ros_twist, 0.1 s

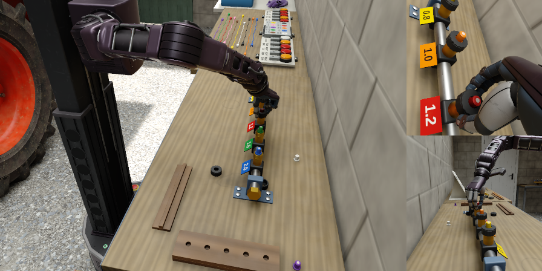R 546 -32 952, 0 -1 -100, 64 77 -1, 30, tips 12 17 104, 20 59 105, 6 60 105, -9 34 55, -18 33 50. Base. Camera 512 -911 1495, -15 79 -60, 98 19 0

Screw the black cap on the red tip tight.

twist: {linear: {x: 0.000, y: 0.004, z: 0.000}, angular: {x: 0.00, y: 0.01, z: -1.23}}
gripper: {position: 0.013}
thumb: {thumb_x: 0.004, thumb_y: 0.043, thumb_z: -0.010}
index: {index_x: -0.006, index_y: -0.014, index_z: -0.002}
middle: {middle_x: -0.002, middle_y: -0.021, middle_z: -0.009}
ring: {ring_x: 0.002, ring_y: -0.001, ring_z: -0.013}
little: {little_x: 0.008, little_y: 0.000, little_z: -0.016}
cmd_vel: {linear: {x: 0.000, y: 0.000}, angular: {z: 0.00}}
